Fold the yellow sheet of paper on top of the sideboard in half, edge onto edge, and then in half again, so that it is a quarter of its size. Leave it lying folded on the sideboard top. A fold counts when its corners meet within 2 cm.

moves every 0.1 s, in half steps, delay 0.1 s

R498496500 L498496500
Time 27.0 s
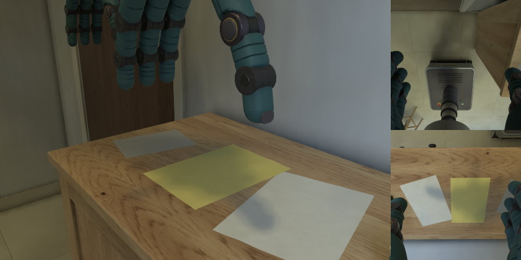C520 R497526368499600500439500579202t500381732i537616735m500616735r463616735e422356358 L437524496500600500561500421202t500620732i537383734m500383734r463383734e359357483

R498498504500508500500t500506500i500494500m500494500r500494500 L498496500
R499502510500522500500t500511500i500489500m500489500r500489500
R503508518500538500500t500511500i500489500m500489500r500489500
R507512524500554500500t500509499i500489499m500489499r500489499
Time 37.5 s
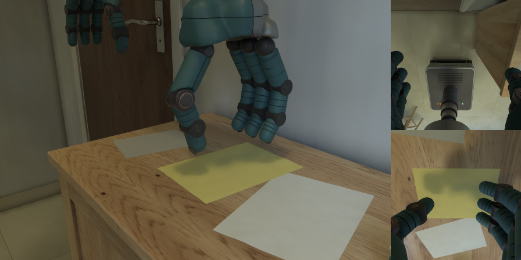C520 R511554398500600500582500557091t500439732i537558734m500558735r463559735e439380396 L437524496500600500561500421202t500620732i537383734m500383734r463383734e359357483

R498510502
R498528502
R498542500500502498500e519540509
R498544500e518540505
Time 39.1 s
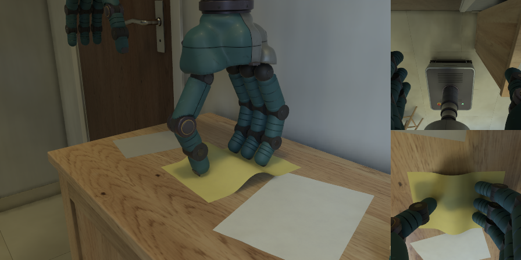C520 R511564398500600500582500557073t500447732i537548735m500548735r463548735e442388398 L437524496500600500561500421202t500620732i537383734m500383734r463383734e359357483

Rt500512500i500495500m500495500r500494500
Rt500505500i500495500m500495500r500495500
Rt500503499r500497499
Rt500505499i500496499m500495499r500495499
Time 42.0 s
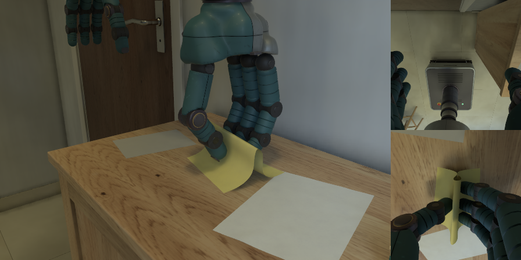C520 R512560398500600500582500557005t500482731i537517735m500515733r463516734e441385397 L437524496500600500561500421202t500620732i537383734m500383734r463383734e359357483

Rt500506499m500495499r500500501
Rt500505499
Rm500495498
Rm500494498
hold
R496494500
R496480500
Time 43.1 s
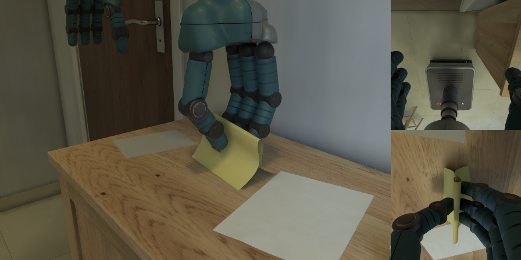C520 R511554397500600500582500557000t500485731i537515734m500513733r463516735e438380397 L437524496500600500561500421202t500620732i537383734m500383734r463383734e359357483

R457464477487500521500
R449482475482500527500
R446496473478500531500
R445508477478500533500
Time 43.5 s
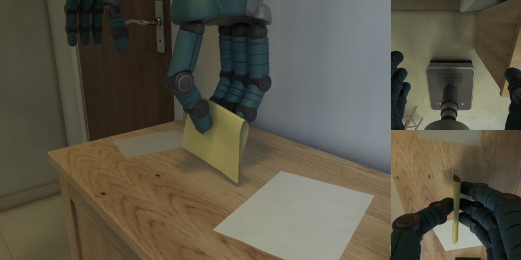C520 R503546393489599493582513556000t500485731i537515734m500513733r463516735e436377401 L437524496500600500561500421202t500620732i537383734m500383734r463383734e359357483

R453516479478500531500
R478532493485500523500
R506546508489500513500
R525552520
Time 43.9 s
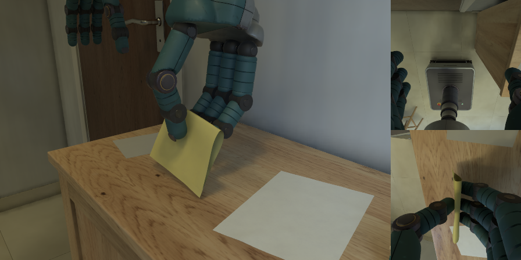C520 R495550389470593480577536553000t500485731i537515734m500513733r463516735e440389408 L437524496500600500561500421202t500620732i537383734m500383734r463383734e359357483

R530548526
R527536522
R519524515
R510510509
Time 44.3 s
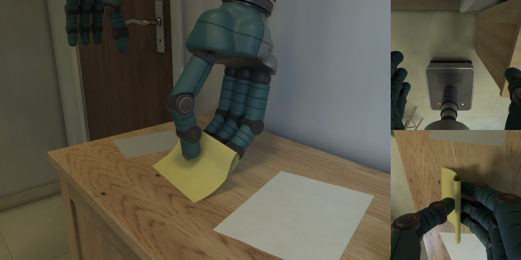C520 R501560393467592477576540551000t500485731i537515734m500513733r463516735e445405411 L437524496500600500561500421202t500620732i537383734m500383734r463383734e359357483

hold
hold
hold
R504496504504500494500t500494501i500502500m500506502r500502500
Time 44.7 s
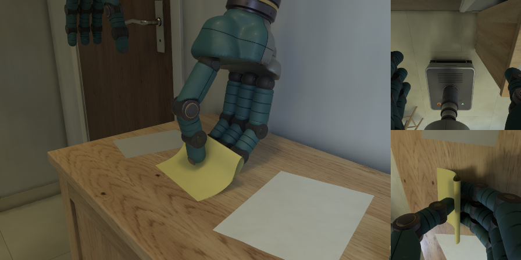C520 R502562394468592478576539552000t500485731i537515734m500513733r463516735e445407411 L437524496500600500561500421202t500620732i537383734m500383734r463383734e359357483

R511498509507500488500t500487501i500508500m500513502r500508500e498490498
R513496509511500485500t500479501i500513500m500521502r500513500e494476494
R510494509511500483500t500481500i500517500m500518500r500516499
R508494506511500485500t500482500i500518500m500516500r500518500
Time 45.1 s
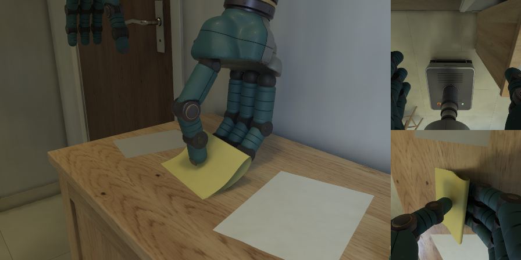C520 R505562396473595482578532553022t500474732i537522734m500524735r463523735e444403411 L437524496500600500561500421202t500620732i537383734m500383734r463383734e359357483

R507494510509500487500t500486500i500516500m500512500r500516500
R510494509507500488500m500510500
R511494509507500488500m500508500r500506500
R510496509507500490500m500504500
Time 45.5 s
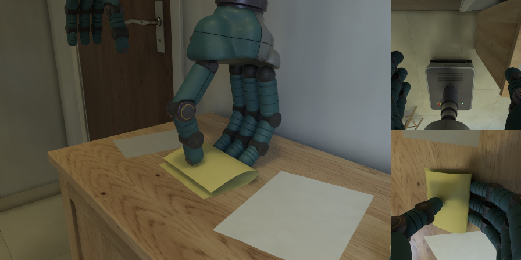C520 R507562398483598488581521555057t500456732i537542734m500541735r463542735e443396408 L437524496500600500561500421202t500620732i537383734m500383734r463383734e359357483

R510496507504500492500m500501500
R506496506504500494500m500499500
R500496504504500494500
R496494500507500490500
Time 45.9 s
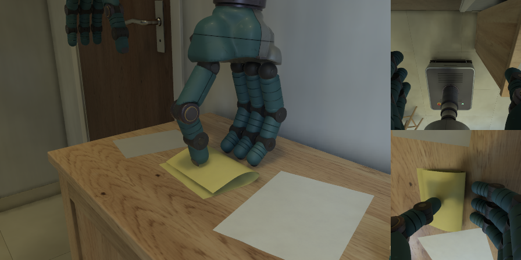C520 R510562399488599492582514556063t500454732i537543734m500545735r463544735e443394406 L437524496500600500561500421202t500620732i537383734m500383734r463383734e359357483

R494492498509500485500
R494488496511500481500
R492490496513500481500
R492490496513500483500
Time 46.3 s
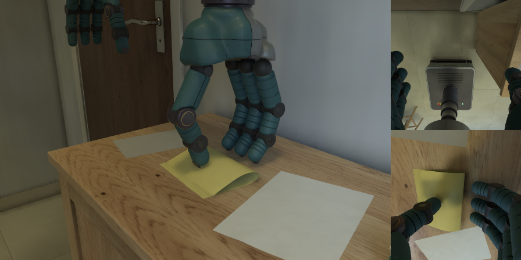C520 R510562399498600498582503557062t500454732i537544734m500544735r463544735e441387401 L437524496500600500561500421202t500620732i537383734m500383734r463383734e359357483

R492492496513500483500
R494492498513500483500
R492492496513500483500
R494492498509500489500
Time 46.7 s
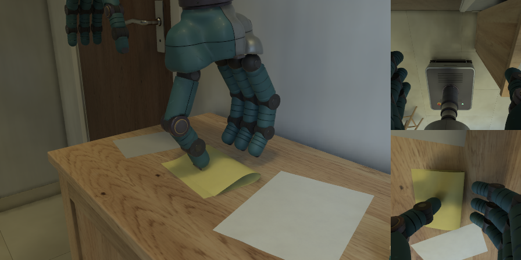C520 R509561399511599507582487556062t500454732i537544734m500544735r463544735e439379389 L437524496500600500561500421202t500620732i537383734m500383734r463383734e359357483

hold
hold
L498498502
hold
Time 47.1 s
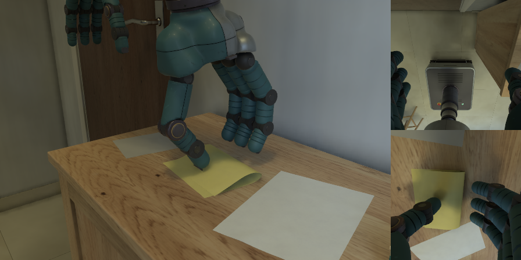C520 R509560399516598510581481556062t500454732i537544734m500544735r463544735e439377383 L437524496500600500561500421202t500620732i537383734m500383734r463383734e359357483

hold
hold
R494492496502508496500t500506500i500495500m500494500r500494500
R490492493504514494500t500511500i500489500m500489500r500489500
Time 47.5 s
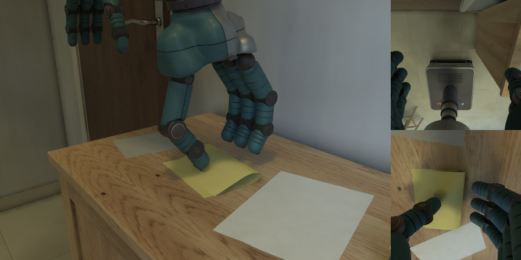C520 R509561399516598510581481555062t500454732i537544734m500544735r463544735e439378382 L437524496500600500561500421202t500620732i537383734m500383734r463383734e359357483

R487494491506510492500t500512500i500489500m500488500r500488500
R486494493504504492500t500503500i500499500m500499500r500499500
R487496491504500492500t500505498i500498499m500497499r500498499
R488496495t500501500i500501500m500499500r500499500
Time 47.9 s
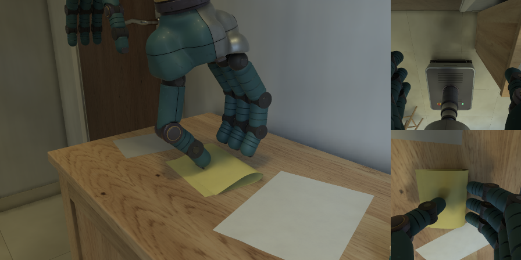C520 R507560397522597512583475549041t500464732i537534734m500534735r463534735e438376377 L437524496500600500561500421202t500620732i537383734m500383734r463383734e359357483

R496502498498500506500t500504499i500497500m500497500r500497500
R502506506491500519500t500506499i500496500m500496500r500496500
R505510510486500527500t500508498i500495499m500496499r500496499e517540609
R508512506482500529500t500498501i500501500m500501500r500501500e520554607 L498498502
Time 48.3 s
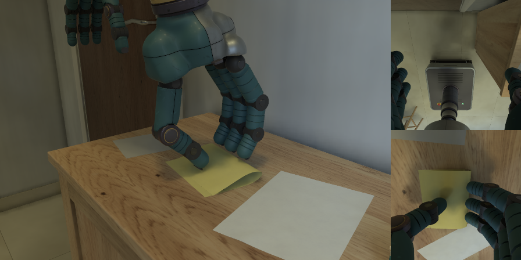C520 R506561397518598511584479550036t500467731i537533734m500532734r463532734e439377380 L437524496500600500561500421202t500620732i537383734m500383734r463383734e359357483

R506514502482500525500t500496502i500500501m500501501r500500501
R504514502485500521500m500501501
R500510502489500511500t500497501 L496496500
Rt500497501
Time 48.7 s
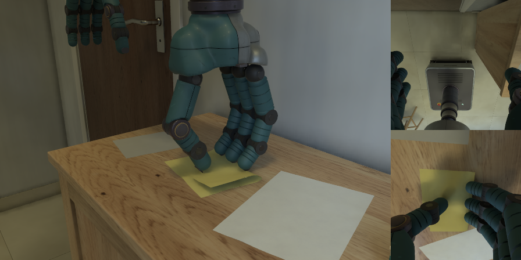C520 R508564397499600501586500551034t500469731i537531734m500531735r463531734e442386396 L437524496500600500561500421202t500620732i537383734m500383734r463383734e359357483

Rt500499500
R492508498
R492504498t500497500i500503500m500504500r500505500
R492484500t500490500i500510500m500511500r500511500
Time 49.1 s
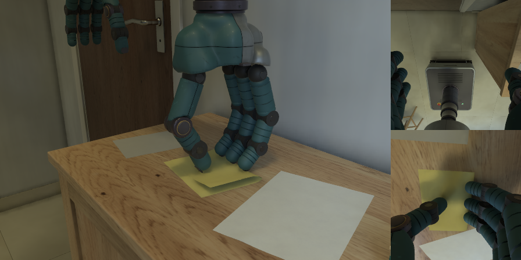C520 R508564397499600499586502551035t500467732i537531734m500530734r463530734e442387398 L437524496500600500561500421202t500620732i537383734m500383734r463383734e359357483

R494462500498496502500t500482500i500517500m500519500r500519500
R496448500500474500500t500483500i500518500m500518500r500518500
R492452500500450502500t500490500i500510500m500510500r500510500
R494466500500438500500i500503500m500502500r500502500
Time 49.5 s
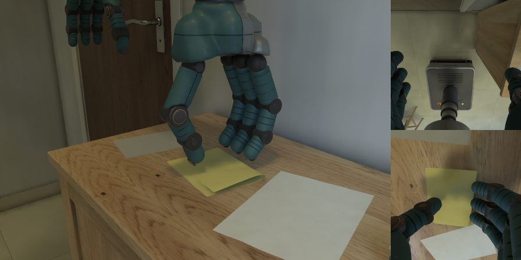C520 R507559397498600499582502557066t500452732i537546734m500547734r463547734e439382397 L437524496500600500561500421202t500620732i537383734m500383734r463383734e359357483

R496480502500436500500
R494488500500434500500
R494488500500434500500
R494488500500436500500
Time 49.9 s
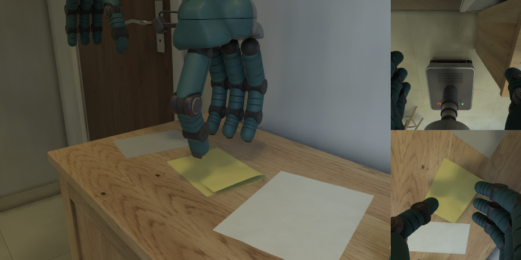C520 R507554397499600499548502588072t500449732i537549734m500549734r463549734e438378390 L437524496500600500561500421202t500620732i537383734m500383734r463383734e359357483

R494488502502436500500
R494490500502436500500e504502474
R494490500502436500500e504502474
R494490502500436498500e504504470
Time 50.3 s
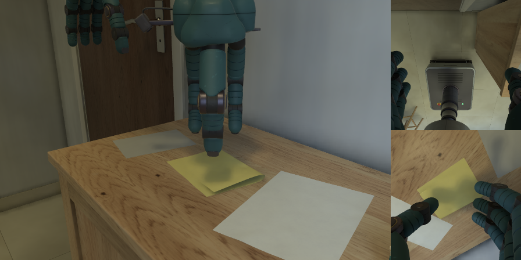C520 R506553397499600499495501600072t500449732i537549734m500549734r463549734e438376382 L437524496500600500561500421202t500620732i537383734m500383734r463383734e359357483

R494490500500438498500e502504468
R494490500502448500500e504506472
R494492500502460500500
R496494500502478500500
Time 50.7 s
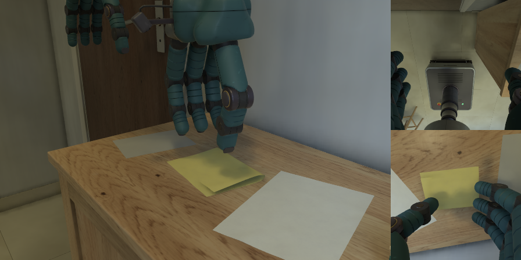C520 R505551397500600500455500589072t500449732i537549734m500549734r463549734e438376377 L437524496500600500561500421202t500620732i537383734m500383734r463383734e359357483

R496496500
hold
hold
R502516494500504500500
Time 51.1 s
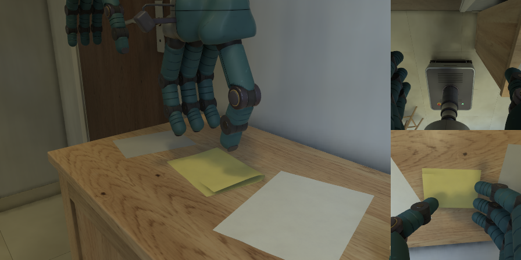C520 R505551397500600500449500586072t500449732i537549734m500549734r463549734e438376376 L437524496500600500561500421202t500620732i537383734m500383734r463383734e359357483

R507536488500506500500
R505554486502506500500
R505554490
R498542494
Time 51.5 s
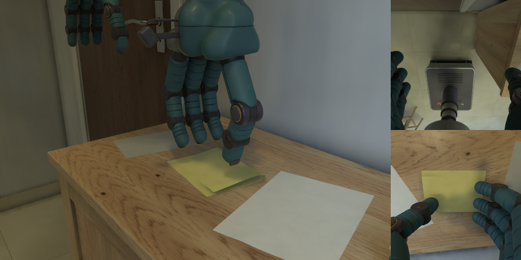C520 R507558395499600501452499588072t500449732i537549734m500549734r463549734e441381375 L437524496500600500561500421202t500620732i537383734m500383734r463383734e359357483

R498522500
R498506502
hold
R498504500
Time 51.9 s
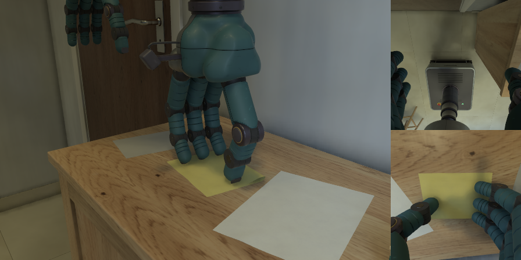C520 R507564395500600501452499588072t500449732i537549734m500549734r463549734e444386375 L437524496500600500561500421202t500620732i537383734m500383734r463383734e359357483

hold
hold
Rt500502500i500498500m500498500r500497500
Rt500508500i500492500m500492500r500492500
Rt500511500i500489500m500488500r500488500
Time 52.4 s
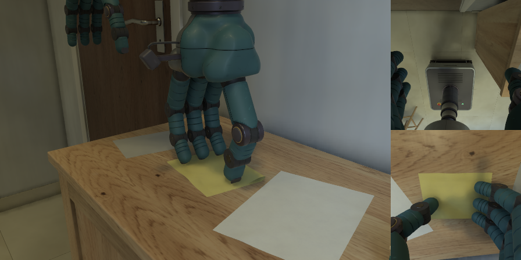C520 R507564395500600501452499588071t500449732i537548734m500548734r463548734e444386376 L437524496500600500561500421202t500620732i537383734m500383734r463383734e359357483

Rt500501500i500489500m500488500r500488500
Rt500503500i500500501m500499500r500499500
Rt500509499i500499500m500498499r500498499
Rt500514498i500497500m500496499r500497499
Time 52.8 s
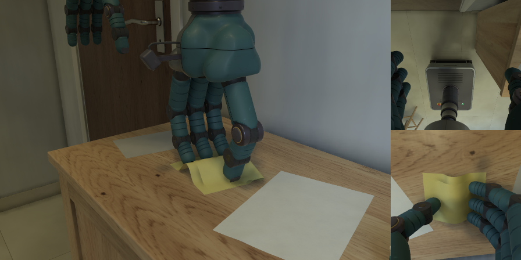C520 R507564395500600501452500588058t500454732i537538734m500539734r463538734e444386376 L437524496500600500561500421202t500620732i537383734m500383734r463383734e359357483

Rt500514497i500496499r500495499
Rt500511497i500495499m500494499r500495499
Rt500508498i500495499m500495499r500495499
Ri500495500m500495500r500495500
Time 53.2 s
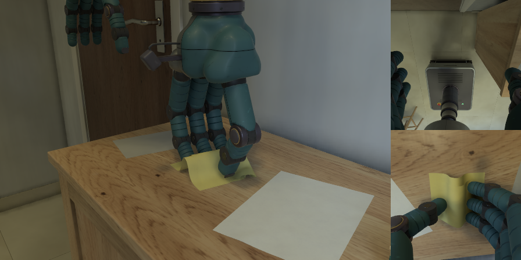C520 R507564395499600501452499588039t500468729i537535733m500534733r463534733e444386375 L437524496500600500561500421202t500620732i537383734m500383734r463383734e359357483

Rr500496500
Rt500502500
Rt500499502i500499501
R496496498t500500501m500499500
R496492498t500501500i500498500m500498500r500498500
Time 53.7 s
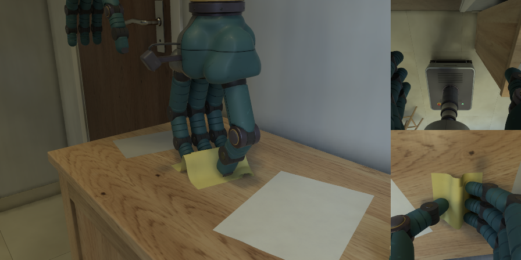C520 R507564395499600502452498588032t500471729i537531733m500531733r463529733e444386375 L437524496500600500561500421202t500620732i537383734m500383734r463383734e359357483

R496488500t500502500i500497500m500497500
R498484500r500498500
R498480500498500500500t500502500i500498500r500498500
R496480500t500502500i500498500m500498500r500498500
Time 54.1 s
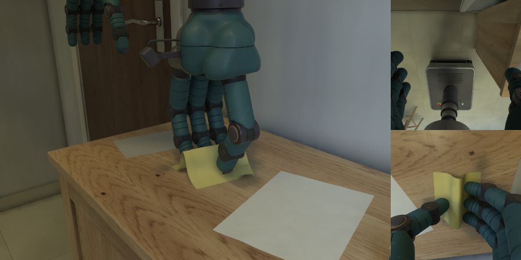C520 R507563395500600501452499588028t500472729i537528733m500528733r463528733e443385375 L437524496500600500561500421202t500620732i537383734m500383734r463383734e359357483

R496484502498500500500t500503500i500498500r500498500
Ri500498500m500498500r500498500
Ri500498500m500498500r500498500
Rt500502500i500498500m500498500r500498500
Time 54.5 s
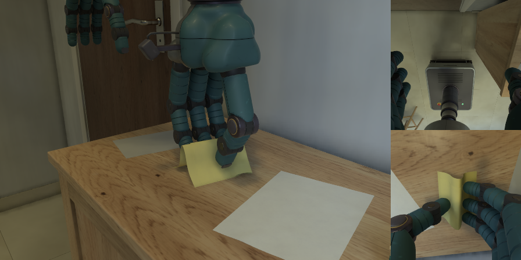C520 R507561395500600500452500588023t500474729i537526733m500526733r463525733e442383376 L437524496500600500561500421202t500620732i537383734m500383734r463383734e359357483

Rt500502500i500498500m500498500r500498500
Rt500504501i500497501m500497501r500497501
hold
Rt500504501i500497501m500497501r500497501
Rt500504501m500496500
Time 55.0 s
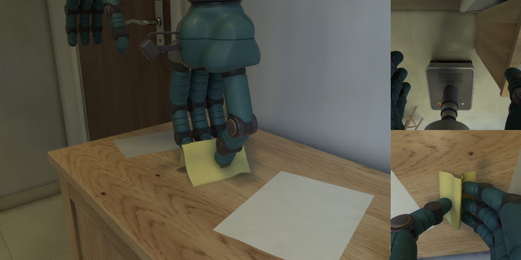C520 R507561395500600500452500588017t500477730i537523734m500523734r463523734e442383376 L437524496500600500561500421202t500620732i537383734m500383734r463383734e359357483

Rt500504500i500497500m500496499r500497500
Rt500505500i500497501m500495499
Rt500506500m500495499r500497501
Rt500506499i500497500m500495499
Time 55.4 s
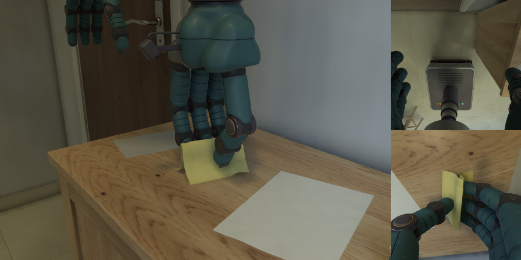C520 R507561395500600500452500588008t500482731i537520735m500518734r463520734e442383376 L437524496500600500561500421202t500620732i537383734m500383734r463383734e359357483

Rt500507499i500496499m500495499r500497500
Ri500496499m500495499r500497499
Rt500504499m500495499
hold
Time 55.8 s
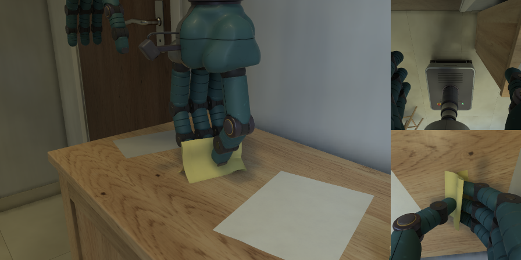C520 R507561395500600500452500588000t500487731i537516735m500515733r463517735e442383376 L437524496500600500561500421202t500620732i537383734m500383734r463383734e359357483

hold
R498480500498500498500m500494498
R498466498496500496500
R500464496485500491500
R500474492473500488500
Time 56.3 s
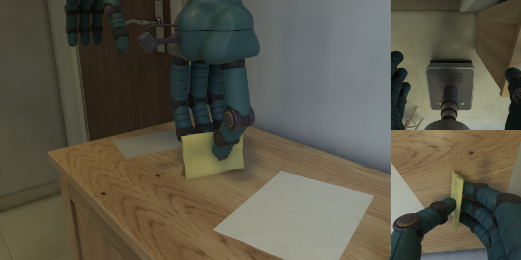C520 R507557394502600498452502588000t500487731i537516734m500515733r463516734e441380376 L437524496500600500561500421202t500620732i537383734m500383734r463383734e359357483

R502486494467500484500
R504492492465500482500 L498498502
R500500496465500482500
R496506506467500484500
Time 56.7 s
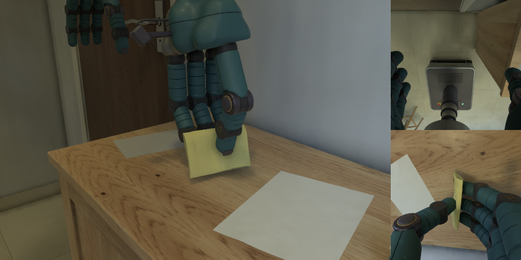C520 R508555391513597478454525585000t500487731i537516734m500515733r463516734e436377398 L437524496500600500561500421202t500620732i537383734m500383734r463383734e359357483

R487518523 L496496500
R482528537494500498500
R482528533504500502500 L498496498
R485520523508500504500
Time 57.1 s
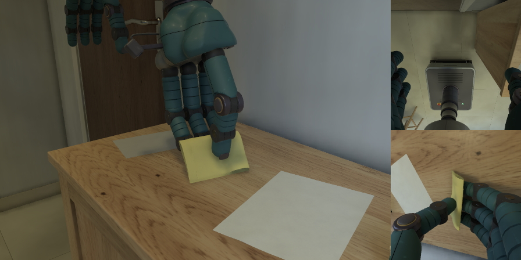C520 R506560396517593469456536582000t500487731i537516734m500515733r463516734e432382419 L437524496500600500561500421202t500620732i537383734m500383734r463383734e359357483

R491506513508500504500
L496496502
R496496502
hold
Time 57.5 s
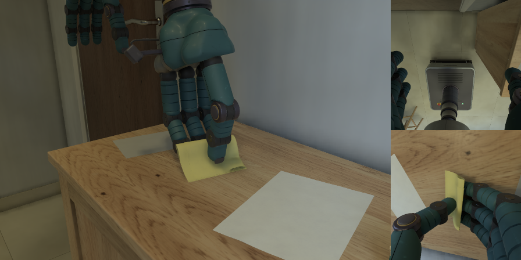C520 R505562398515595472455532583000t500487731i537516734m500515733r463516734e434383417 L437524496500600500561500421202t500620732i537383734m500383734r463383734e359357482

hold
R498496500
R498496498
hold
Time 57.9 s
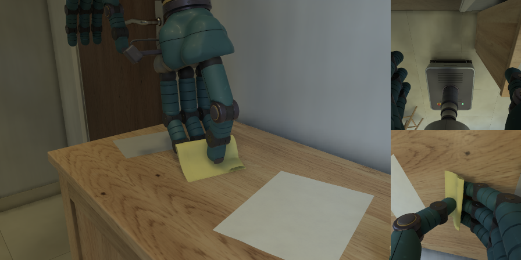C520 R505562398515595472455531584000t500487731i537516734m500515733r463516734e434383416 L437524496500600500561500421202t500620732i537383734m500383734r463383734e359357483

hold
R496498500
hold
hold
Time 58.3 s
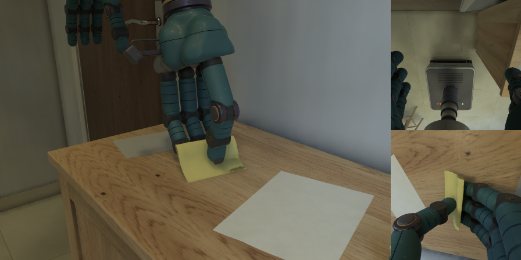C520 R505562398515595472455531584000t500487731i537516734m500515733r463516734e434383416 L437524496500600500561500421202t500620732i537383734m500383734r463383734e359357483

hold
R496498504516500507500t500489501i500505500m500507501r500504500e519500445
R494502506529500516500t500481501i500510500m500514501r500510500e535500386
R496504500539500520500t500473501i500515500m500522501r500515500e543506348
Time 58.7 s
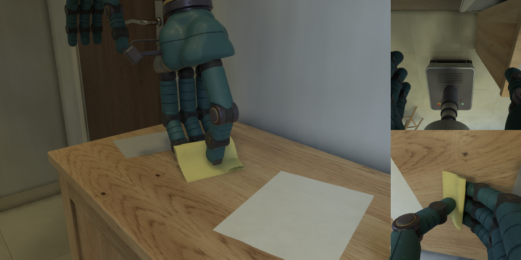C520 R504563399512597478454525585007t500482731i537518734m500517734r463518734e435383413 L437524496500600500561500421202t500620732i537383734m500383734r463383734e359357482

R496504506539500518500t500476500i500511499m500519500r500517500 L498496498
R493502512531498514500i500514500m500522501r500520501
R491500515520498507500i500518501m500518501r500518501
R491500517512500505500t500498500m500514501r500516501 L496498504
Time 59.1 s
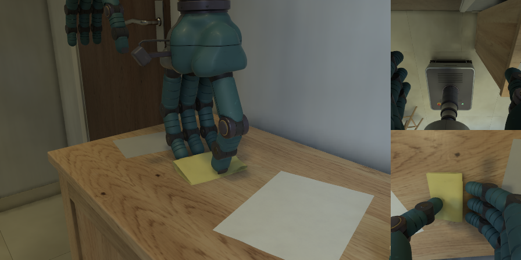C520 R503564401500600499452501588056t500456732i537533734m500540734r463537734e442383387 L437524495500600500561500421202t500620732i537383734m500383734r463383734e359357483

R489500517i500506501m500503501r500506501
R489500515m500496500r500498500
R489502511i500498500m500493500r500495500
Rt500501501 L498496500
